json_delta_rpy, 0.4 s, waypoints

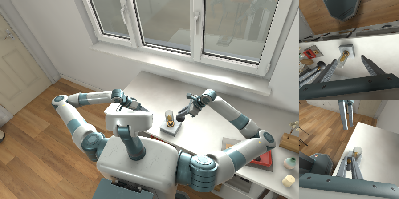R 513 -45 260, 0 65 -76, 100 0 0, 16. L 487 190 243, 24 -44 -86, 29 88 -37, 99. Camera -223 -262 1260, 60 33 -73, 31 -93 -17

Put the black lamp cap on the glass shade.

{"right": {"position": {"x": 44.5, "y": 85.7, "z": 2.3}, "rotation": {"roll": 0.1, "pitch": -0.3, "yaw": -0.1}, "grip": 0.07}, "left": {"position": {"x": -31.6, "y": 58.2, "z": 5.5}, "rotation": {"roll": -14.1, "pitch": 3.0, "yaw": 11.7}}}
